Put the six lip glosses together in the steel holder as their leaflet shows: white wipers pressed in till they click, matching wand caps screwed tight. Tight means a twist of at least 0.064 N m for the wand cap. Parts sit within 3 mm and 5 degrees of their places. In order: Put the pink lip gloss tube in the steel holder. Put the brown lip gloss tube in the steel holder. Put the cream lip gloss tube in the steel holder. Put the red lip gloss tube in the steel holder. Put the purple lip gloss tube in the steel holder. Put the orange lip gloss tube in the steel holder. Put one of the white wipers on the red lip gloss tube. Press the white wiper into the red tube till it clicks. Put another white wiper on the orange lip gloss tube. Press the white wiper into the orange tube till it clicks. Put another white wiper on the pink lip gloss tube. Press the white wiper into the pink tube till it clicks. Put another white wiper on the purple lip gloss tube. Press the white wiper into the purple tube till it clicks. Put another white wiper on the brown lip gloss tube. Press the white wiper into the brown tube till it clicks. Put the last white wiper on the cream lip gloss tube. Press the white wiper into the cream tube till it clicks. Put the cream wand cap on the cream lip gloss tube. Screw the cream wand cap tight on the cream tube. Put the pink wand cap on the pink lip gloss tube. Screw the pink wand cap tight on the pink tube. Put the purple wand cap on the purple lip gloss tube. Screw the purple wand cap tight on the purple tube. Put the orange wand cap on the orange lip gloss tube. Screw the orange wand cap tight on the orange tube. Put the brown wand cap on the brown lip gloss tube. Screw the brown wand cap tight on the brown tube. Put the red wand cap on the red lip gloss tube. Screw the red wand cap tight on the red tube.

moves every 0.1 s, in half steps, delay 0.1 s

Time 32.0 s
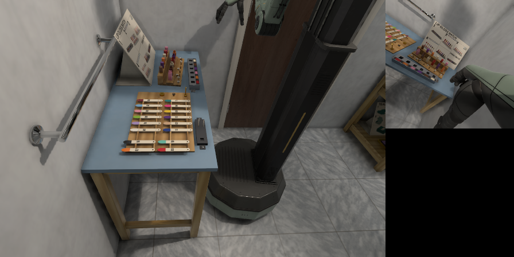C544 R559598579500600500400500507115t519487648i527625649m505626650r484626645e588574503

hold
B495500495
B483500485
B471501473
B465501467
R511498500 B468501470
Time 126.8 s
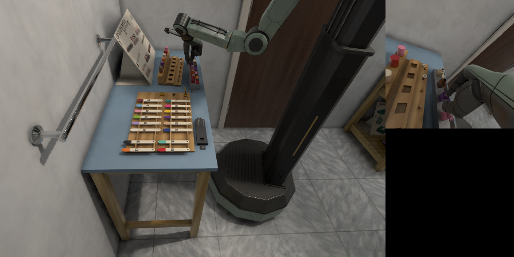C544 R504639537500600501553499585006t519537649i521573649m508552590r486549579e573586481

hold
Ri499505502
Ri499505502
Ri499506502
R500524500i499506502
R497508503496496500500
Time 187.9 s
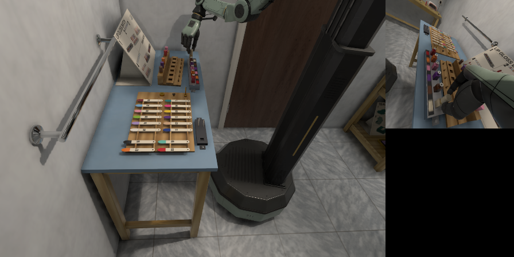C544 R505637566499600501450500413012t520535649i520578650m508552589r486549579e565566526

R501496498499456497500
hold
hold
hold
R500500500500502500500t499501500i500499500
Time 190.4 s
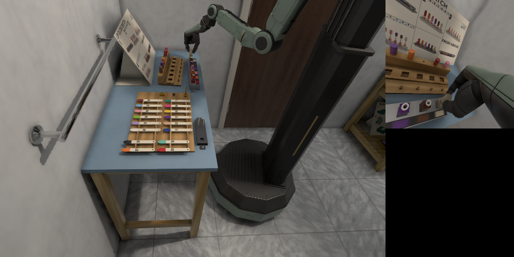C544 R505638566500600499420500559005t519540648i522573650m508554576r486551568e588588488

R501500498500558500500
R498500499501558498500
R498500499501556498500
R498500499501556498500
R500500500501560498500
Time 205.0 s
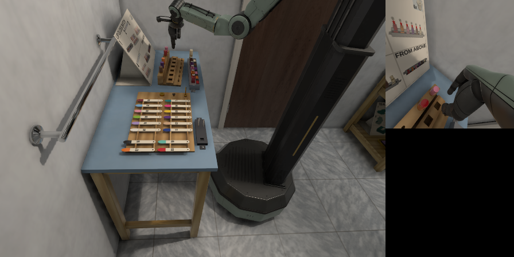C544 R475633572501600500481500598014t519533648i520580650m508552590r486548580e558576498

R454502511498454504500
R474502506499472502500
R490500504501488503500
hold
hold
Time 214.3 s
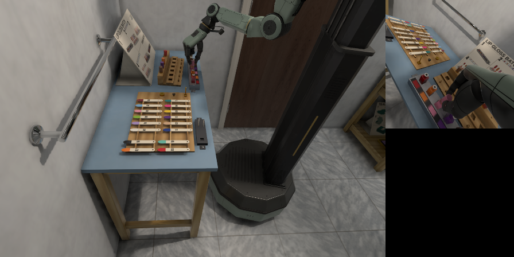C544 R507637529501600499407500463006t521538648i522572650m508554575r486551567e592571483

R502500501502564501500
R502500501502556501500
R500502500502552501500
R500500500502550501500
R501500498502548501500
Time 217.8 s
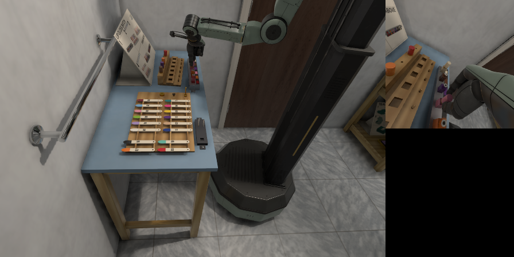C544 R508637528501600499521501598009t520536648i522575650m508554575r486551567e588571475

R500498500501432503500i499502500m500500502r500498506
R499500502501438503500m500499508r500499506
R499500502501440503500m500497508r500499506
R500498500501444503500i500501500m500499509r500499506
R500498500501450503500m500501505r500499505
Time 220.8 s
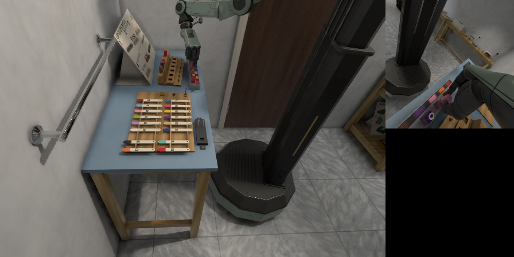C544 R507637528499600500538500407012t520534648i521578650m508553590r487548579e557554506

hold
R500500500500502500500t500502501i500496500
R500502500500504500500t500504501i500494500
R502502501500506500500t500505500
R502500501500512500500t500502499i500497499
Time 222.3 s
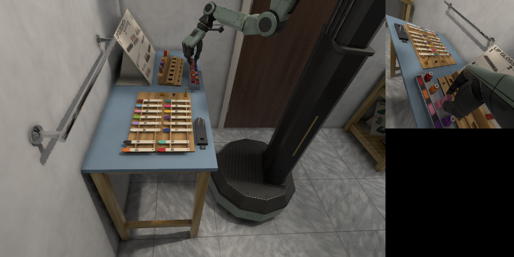C544 R507637528501600499415501448004t519539648i522572650m508553581r487549572e588570487

R500500500502570501500m500500497r500501497
R500500500502564501500
R500500500502556501500t503513497m500501498r500501498
R500500500502552501500
R500500500502552501500
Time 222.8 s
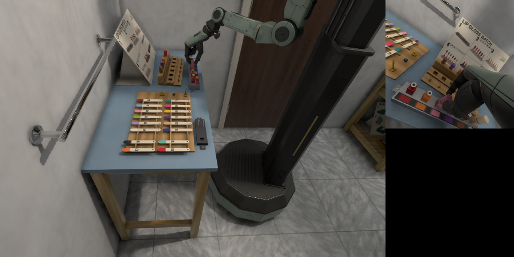C544 R507637529501600499400501510005t519539648i522572650m508553577r486551568e601572473

R500500500502550501500
R501500498502546501500
R500498500502546501500
R500500500502546501500
R500500500500546500500
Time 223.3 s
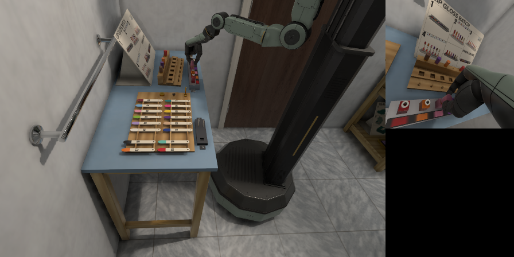C544 R507637529500600499416500554005t520539649i522572650m508554576r486551567e606572469

R500500500500546500500
R500500500502546501500
R500500500500546500500
R500500500500548500500
R501500498501554498500
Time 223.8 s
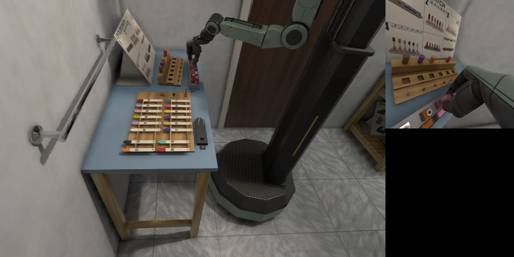C544 R508637529499600500448500585005t520539649i522572650m508554576r486551567e606572470

R500500500501558498500
R498500499498562499500
R498500499498568499500
R500500500499574497500
R501500498499580497500
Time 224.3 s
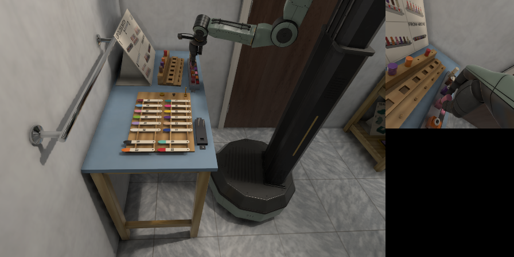C544 R508637529499600500503500600005t520539649i522572650m508554576r486551567e594572474

R499500497498586499500
R498500499499578497500
R500500500499544497500t504513496r500501500
hold
hold
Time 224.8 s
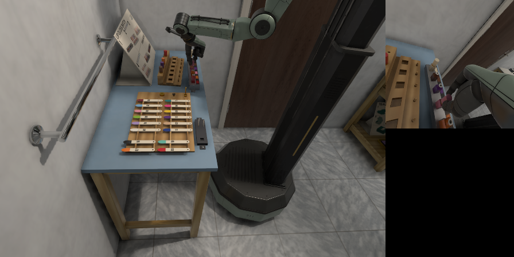C544 R508637528499600501564500577005t520539649i522572650m508554576r486551567e574567479

R500498500498498499500t503511497i501489497
R500500500498496499500t501505499i500495499
R500502500500494500500t499500500i501500500
R500500500500488500500t499499500i501500500
R500500500500460500500i500501500
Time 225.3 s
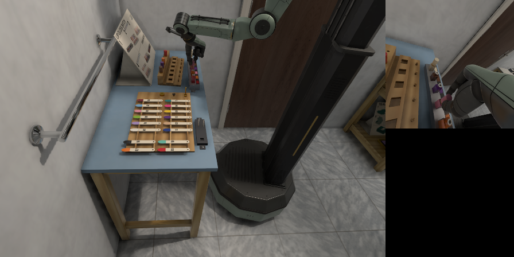C544 R508637528500600500562500578006t521538649i521573650m508554576r486552567e574568479

R500500500500428500500t500499500
R503500499500416500500t500498500i499502500
R502500501502418501500t500497500i500503499
R501500503501422503500i500502499
R500500500499430502500t500499500m500500502r500498505
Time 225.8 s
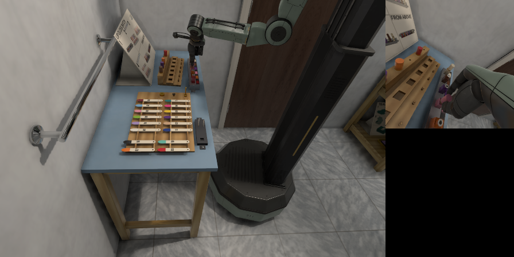C544 R508637529501600500506500600010t520535649i521576650m508554576r486552567e592571474

R500500500501438503500i499501500m500500507r500499506
R500500500501442503500r500499506
R500498500501446503500t499500500m500499505r500499506
R500498500501450503500m500500503r500499506
R500500500499452502500m500500503r500498505
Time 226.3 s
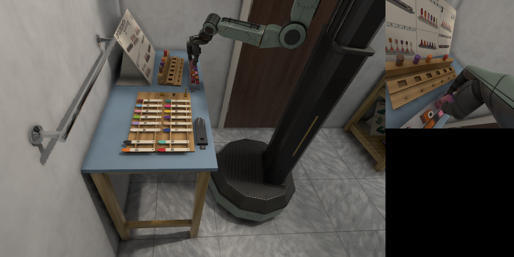C544 R508637529500600500448500586012t520534649i521578650m508553583r487550575e605572470

R502502501500454500500r500499503
R502500501500454500500m499500503
R500498500499454502500
R497498501499456502500m500500503
R499500502500456500500
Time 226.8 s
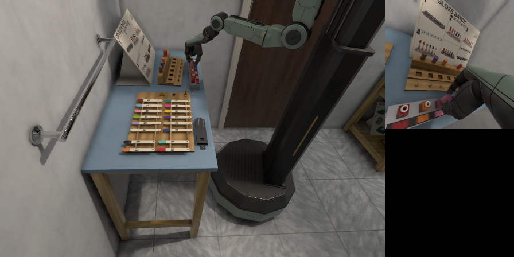C544 R508637529500600500416500554012t519534649i521578650m508553587r487548580e607572469

R500500500500454500500m500500502
R500500500500450500500
R500500500500448500500
R500502500498448499500
R499500502498444499500
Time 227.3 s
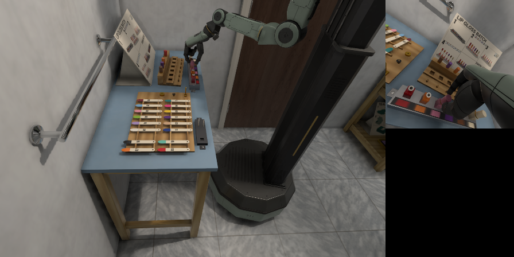C544 R507637528500600500401500510012t519534649i521578650m508553589r487548580e601572473

R500500500498436499500
R500500500501430498500
R500500500501424498500
R500500500499416497500
R500500500499412497500
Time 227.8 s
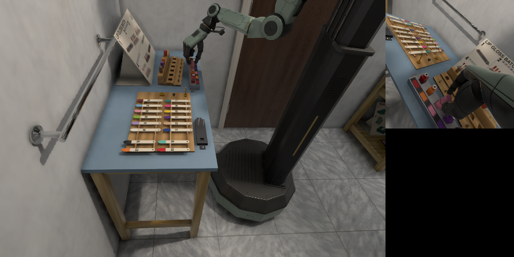C544 R507637528499600501414500449012t519534649i521578650m508553589r487548580e590570486

R500500500499408497500
R500500500499406497500
R499498497499406497500
R501498498500406496500
R501498498502406496500
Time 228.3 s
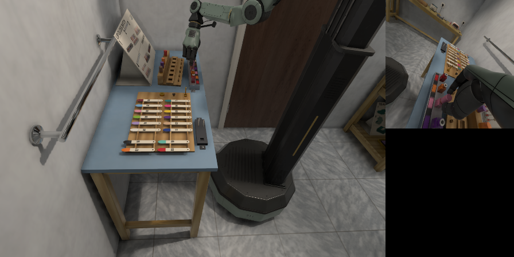C544 R507637528499600500484500401012t519534649i521578650m508553589r487548580e569561503

R501498498502420496500
R501498498502458496500
hold
hold
hold
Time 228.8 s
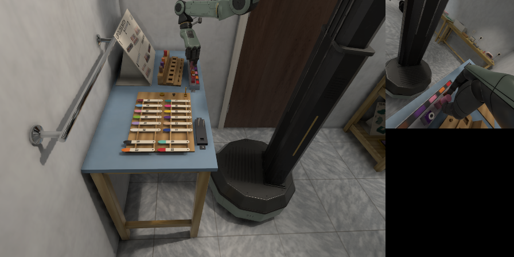C544 R507637528500600500538500408012t519534649i521578650m508553589r487548580e557554506

R499502502t500503500i500499501
R499502502500504500500t500506500i500497501
R500502500500506500500i500495500
R500502500500512500500t500502499i500496499
R500500500500544500500t501506498i501493498m500500499r500500499
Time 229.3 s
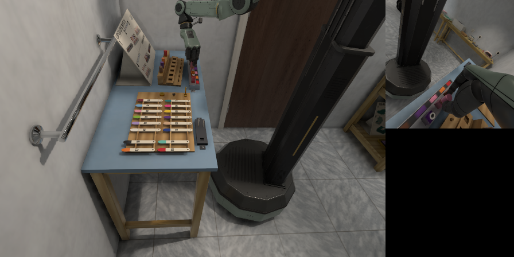C544 R507637528500600500536500407006t519539649i521576651m508553589r487548580e557554506

R500500500500578500500t501511497i502489497m500500496r500500496
R502500501500592500500t501514496i502487496
R502500501499594502500m500500496r500500496
R502500501499594502500t502512496m500500496r500500497
R500500500499594502500t503512497m500500496r500500497
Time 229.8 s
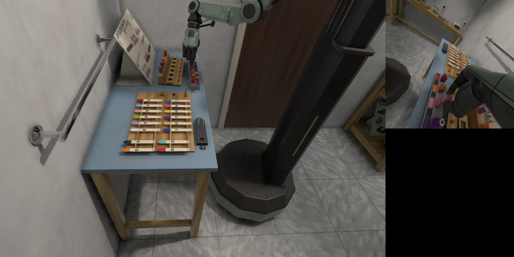C544 R507637528501600500469500405004t518540648i521573650m508553585r487548576e572562501

R500500500501592503500m500500496r500501497
R500500500502590501500m500500496r500501497
R502500501502584501500
R502500501501576503500m500500497r500501497
R500500500501570503500
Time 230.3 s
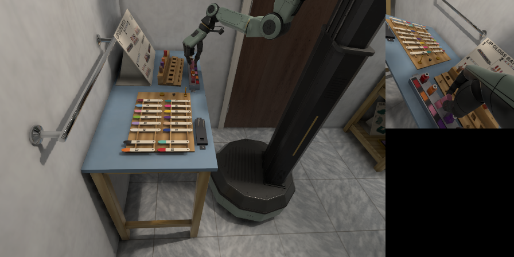C544 R507637529501600499408501462004t519540648i521573650m508553579r487549571e591570484

R500500500502564501500i502489497m500501497r500501497
R500500500502556501500
R501500498502552501500
R501500498502552501500
R500500500502550501500
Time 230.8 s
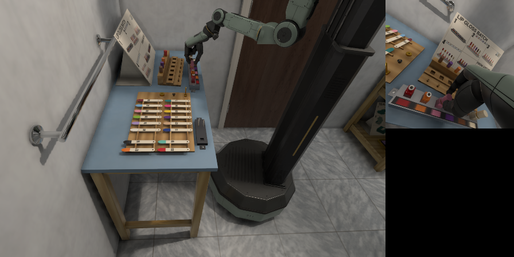C544 R507637529501600499402501520005t519540648i522573650m508554576r487551567e602572472

R500500500502546501500
R500498500502546501500
R500500500502546501500
R501500498502544501500
R501500498500546500500
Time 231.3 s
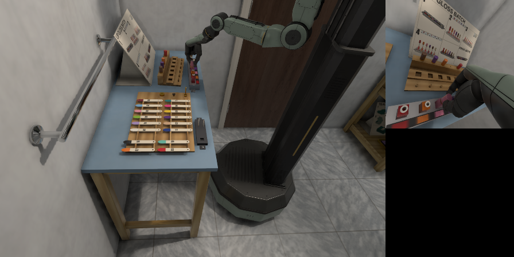C544 R508637529500600499421500561005t519540648i522573650m508554575r487551567e607572469

R500500500500548500500
R499500502500546500500
R500500500500548500500
R500500500501554498500
R498500499501558498500
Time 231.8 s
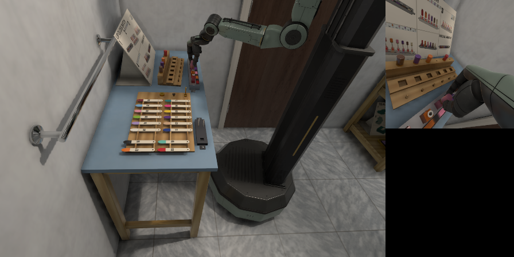C544 R508637529499600500456500590005t519540648i522573650m508554575r487551567e605572470

R498500499498562499500
R498500499498568499500
R500500500499574497500
R501500498499580497500t503512496r500501500
R499500497498586499500
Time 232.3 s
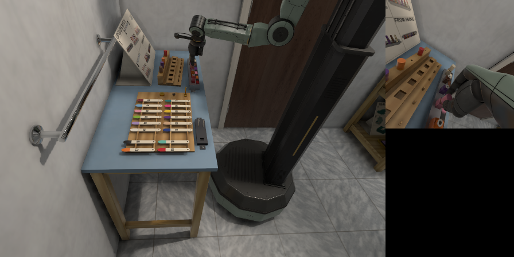C544 R508637529499600500518500598005t519540648i522574650m508554575r487551567e590571475

R498500499499578497500
R500500500499544497500
hold
hold
R500498500498500499500
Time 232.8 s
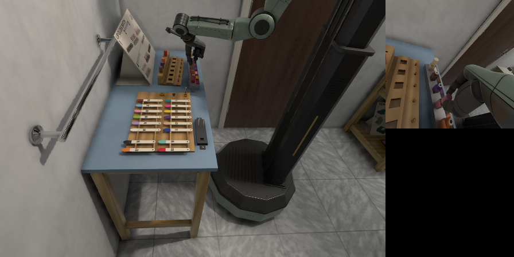C544 R508638528499600501564499576005t520540648i522574650m508554575r487552567e574567479

hold
hold
R500502500500498500500t503511498i501489497
R501500498500496500500t501505499i500495499
R503500499500494500500t500500499i501500500
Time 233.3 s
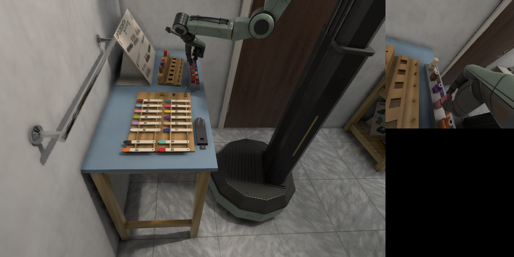C544 R508637529500600501564500577005t520540648i521574650m508554575r487552567e574567479

R500500500500488500500t500499500i501500500
R499500502500460500500i500501500
R499500502500428500500t500499500
R503500499500416500500t500499500i499502500
R504498500499418502500t500498499i500502499
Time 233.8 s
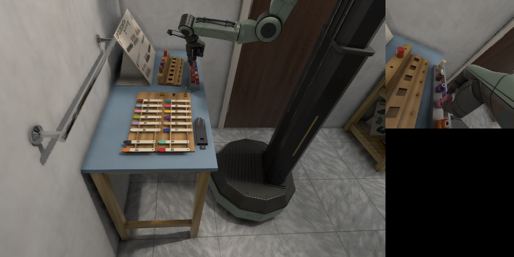C544 R507638529500600500537500593008t520538649i521576651m508554575r487552567e583570476

R502500501501422503500
R499500502501430503500t500499500i500501500m500498503r500499503
R499500502501438503500t500499500m500498508r500499506
R500500500501442503500t500499501i499500500m500498509r500499506
R501500498501446503500m500500505r500499507
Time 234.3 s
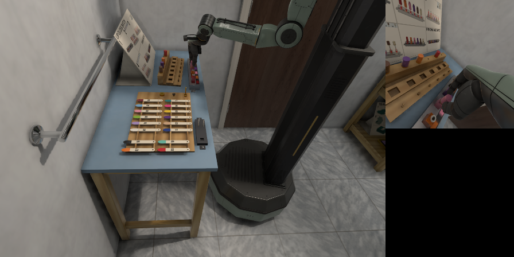C544 R508637529500600500468501595010t520536648i521578650m508552579r487551570e602572471

R500500500501450503500m500500503r500499506
R499500502499452502500m500500503r500498505
R500500500500454500500m500499504
R500500500500456500500m500500503
R500500500499456502500m500501502
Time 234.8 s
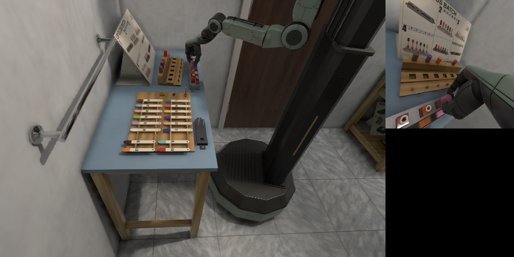C544 R507637529500600500427500568010t520535649i521578650m508551587r487548579e607572469

R499498502499456502500t500499500
R499498502500456500500m499501502
R500500500500454500500
R500502500500450500500
R500500500500448500500
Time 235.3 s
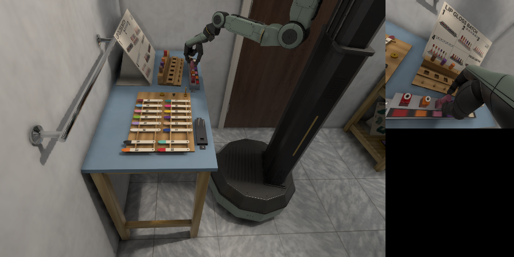C544 R507637529500600500405500531012t519534649i521578650m508552589r487548579e604572470

R502500501498448499500
R499500502498444499500
R500500500500436500500
R500500500501432498500
R500500500499426497500
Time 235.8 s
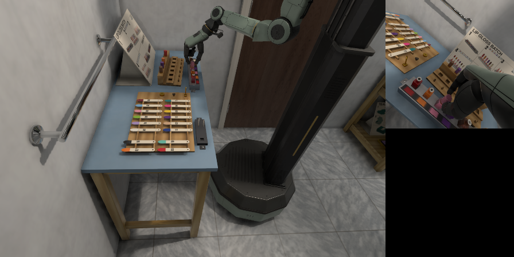C544 R507637528499600500403499477012t519534649i521578650m507552590r487548579e595571479

R498500499499418497500
R500500500499412497500
R500500500499408497500
R500500500499406497500
R501498498499406497500
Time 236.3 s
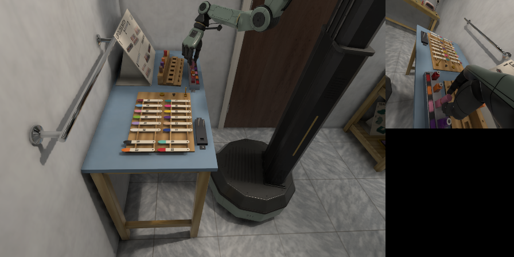C544 R507637528499600500449500414012t519534649i521578650m507552590r487548579e578565497

R501498498500406496500
R501498498502406496500
R501498498501418498500
R501498498502454496500
R500498500502486496500
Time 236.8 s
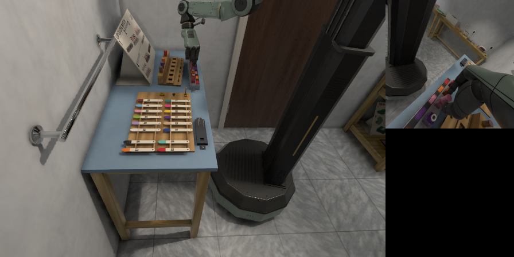C544 R507637528499600500533500405012t519534649i521578650m507552590r487548579e558554506

hold
hold
R500502500501502498500t500503500i500498500
R500502500500504500500t500505500i500496500
R500502500500506500500t500505500i500496500
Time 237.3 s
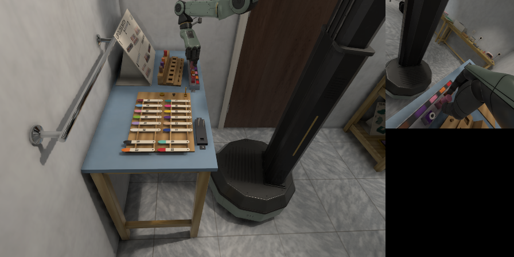C544 R507637528501600500538500407011t519535649i521578650m507552590r487548579e556553506

R502502501500514500500t500505500i501495500
R500500500500544500500t500503499i500497499m500500499
R500500500500576500500t501507498i501493498m500500497r500501497
R502502501500592500500t502512496i502489496m501500496r500500496
R502500501499594502500m501500496
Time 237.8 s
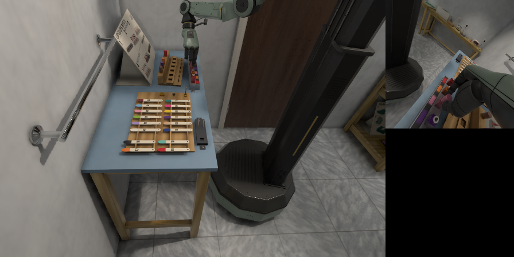C544 R507638528501600500505500400005t519539649i521574650m508552589r487548579e563557505

R502500501501594503500t502512497i502488497m500500496r500500497
R500500500502594501500m500500496r500500497
R501500498499592502500m500500496r500500497
R500502500499590502500m500500496r500501497
R502502501501584503500t502513496m500500496r500501497
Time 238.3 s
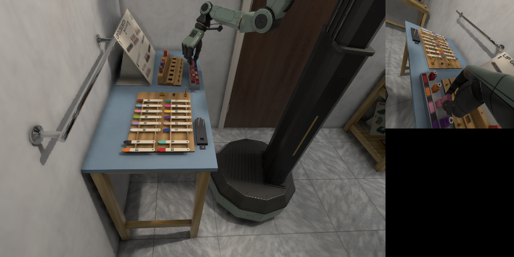C544 R507637528501600499425500434004t519539649i522573650m508553582r487548573e584568491

R502500501502576501500
R501500498502570501500m500500497r500501497
R501500498502564501500
R502500501502556501500m500501498r500501498
R500500500504552502500
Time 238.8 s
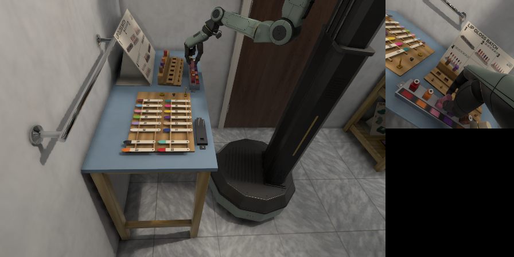C544 R507638529501600498400501500004t519540648i522573650m508553577r487550569e599572475

R500500500502550501500m500501499r500501499
R501500498502548501500
R501500498502546501500
R500500500502546501500
R500500500500546500500t503512497
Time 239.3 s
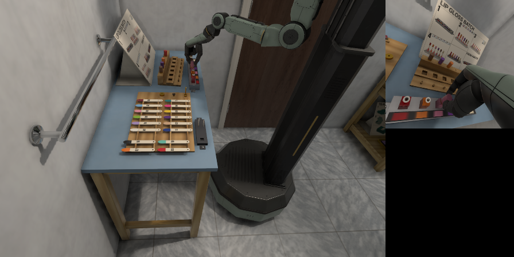C544 R507638529500600499411500546005t519540648i522573650m508554576r487551567e606572469

R501500498500544500500
R501500498501544498500
R500500500501546498500
R499500502500548500500
R500500500500548500500
